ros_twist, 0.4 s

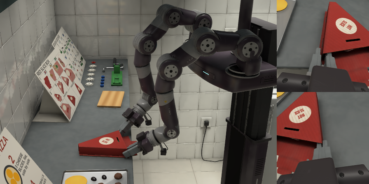R 469 -127 922, 76 21 -62, 27 -96 1, 2. L 489 38 921, 75 -35 -56, -41 -91 1, 14. Base. Camera 917 1355 1824, -31 -86 -41, -94 34 0

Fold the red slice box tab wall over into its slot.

right_twist: {linear: {x: -0.001, y: 0.001, z: 0.000}, angular: {x: 0.00, y: -0.01, z: 0.00}}
right_gripper: {position: 0.014}
left_twist: {linear: {x: -0.019, y: 0.007, z: 0.000}, angular: {x: 0.00, y: 0.00, z: 0.00}}
left_gripper: {position: 0.014}
cmd_vel: {linear: {x: 0.000, y: 0.000}, angular: {z: 0.000}}
